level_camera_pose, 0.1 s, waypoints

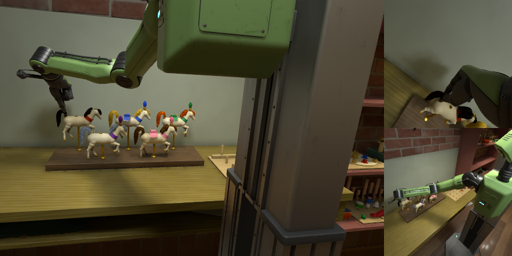R -474 216 1028, 15 97 16, -18 -13 97, 0, tips 15 41 124, 19 51 125, 6 44 64, -10 43 57. Base. Camera 412, 2 25 97, 100 -7 0
R381554507515597516482487597000t500500500i500500500m500500500r500500500 B500500500

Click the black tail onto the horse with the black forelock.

R381555507517597516482488597000t501514495i501487494r500500499
